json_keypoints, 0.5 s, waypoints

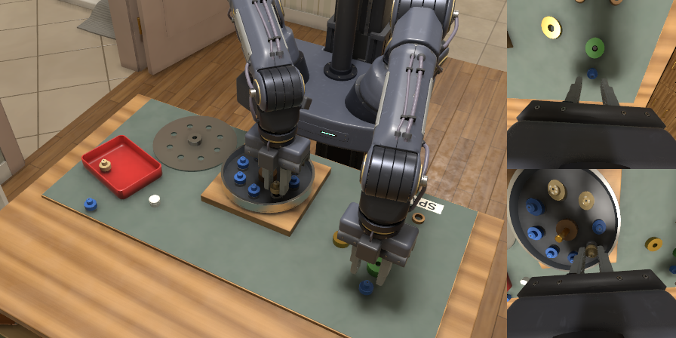R 499 81 71, 0 0 -100, 0 100 0, 22. L 603 308 70, 0 0 -100, 3 100 0, 35. Base. Camera 1171 414 822, -63 -36 -69, -49 87 -1
{"right": {"points": [498.7, 80.6, 191.4, 498.7, 60.0, 71.3, 498.8, 102.4, 71.5]}, "left": {"points": [603.1, 308.0, 190.2, 603.4, 335.4, 70.2, 601.9, 280.6, 70.2]}, "base": [0.0, 0.0, 0.000]}

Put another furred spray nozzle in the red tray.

{"right": {"points": [503.7, 20.6, 253.1, 503.2, 10.3, 133.2, 504.3, 30.3, 133.1]}, "left": {"points": [603.0, 307.8, 190.4, 603.3, 335.2, 70.4, 601.8, 280.4, 70.4]}, "base": [0.1, 0.0, 0.000]}
